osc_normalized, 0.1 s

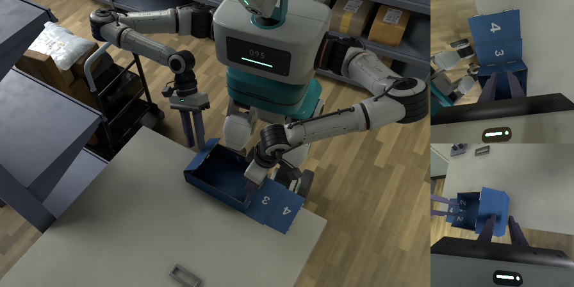R 398 -98 926, 44 31 -84, -12 -91 -40, 36. L 445 114 909, -2 -22 -98, 99 -12 1, 31. Base. Camera 946 321 1879, -49 -31 -81, -44 89 -8

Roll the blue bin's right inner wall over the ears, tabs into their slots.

[0.004, 0.038, -0.032, -0.061, 0.008, -0.005, 0.43, 0.000, 0.000, 0.000, 0.000, 0.000, 0.000, 0.50, 0.000, 0.000, 0.000]
